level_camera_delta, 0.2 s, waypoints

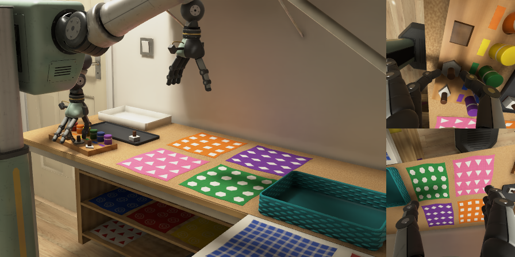R -3 263 1431, -1 100 0, -77 -1 64, 126, tips 0 -75 145, 23 74 147, 0 74 147, -23 74 147. L -449 542 1693, 0 100 0, 56 0 83, 37, tips 0 28 145, 23 -102 129, 0 -27 147, -23 -103 129. Base. Camera 1373, 1 28 96, 100 -3 0

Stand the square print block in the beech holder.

R500500500 L500482501500500500501t500500500i500499500m500500500r500500500
